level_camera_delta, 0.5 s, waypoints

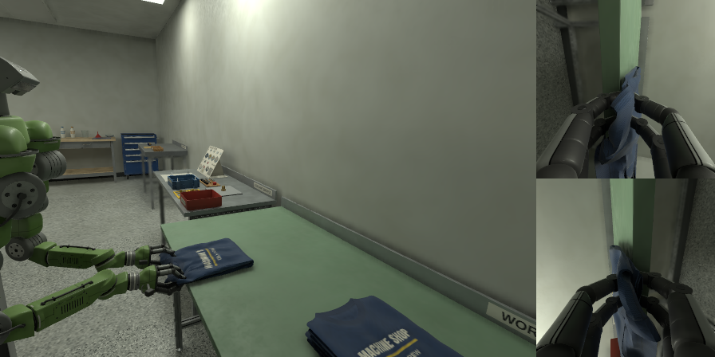R -311 602 953, 86 16 48, -14 99 -8, 3, tips 18 -2 146, 18 17 143, -18 18 143, -18 -2 145. L -400 604 1112, 86 16 48, 14 -99 8, 3, tips 18 8 147, 18 -11 148, -18 -15 142, -18 5 146. Base. Camera 1435, 1 22 98, 100 -3 0

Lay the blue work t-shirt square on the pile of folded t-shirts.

R499482497495500507497t500533475i500462476m500461476r500543461 L499478501498500506497t500464474i500552457m500533480r500455461 B500500500
